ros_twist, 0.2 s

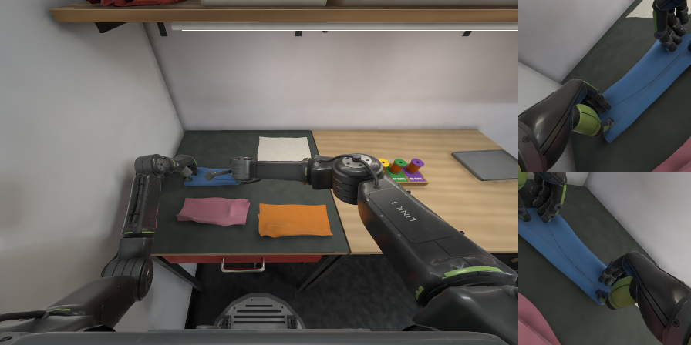R 579 92 837, 11 3 -99, 96 24 11, 13, tips 16 33 124, 21 62 125, 4 62 125, -12 62 121, -28 64 109. L 588 279 838, 10 -2 -99, -96 24 -10, 14, tips 15 -32 125, 21 -61 126, 4 -62 126, -12 -63 122, -28 -65 109. Base. Head 0 49. Camera 101 2 1415, 66 0 -75, 0 -100 0

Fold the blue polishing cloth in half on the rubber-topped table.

right_twist: {linear: {x: -0.001, y: 0.000, z: -0.005}, angular: {x: 0.00, y: 0.05, z: 0.00}}
right_gripper: {position: 0.024}
right_thumb: {thumb_x: -0.004, thumb_y: -0.024, thumb_z: 0.000}
right_index: {index_x: 0.000, index_y: 0.006, index_z: -0.001}
right_middle: {middle_x: 0.000, middle_y: 0.010, middle_z: 0.000}
right_ring: {ring_x: 0.000, ring_y: 0.010, ring_z: 0.000}
right_little: {little_x: 0.000, little_y: 0.008, little_z: 0.000}
left_twist: {linear: {x: 0.000, y: 0.000, z: 0.000}, angular: {x: 0.00, y: 0.04, z: 0.00}}
left_gripper: {position: 0.021}
left_thumb: {thumb_x: 0.001, thumb_y: 0.016, thumb_z: -0.003}
left_index: {index_x: 0.000, index_y: -0.007, index_z: -0.001}
left_middle: {middle_x: 0.000, middle_y: -0.010, middle_z: -0.003}
left_ring: {ring_x: 0.000, ring_y: -0.010, ring_z: 0.000}
left_little: {little_x: 0.000, little_y: -0.011, little_z: 0.000}
cmd_vel: {linear: {x: 0.000, y: 0.000}, angular: {z: 0.00}}
head: {pan: 0.00, tilt: 0.00}
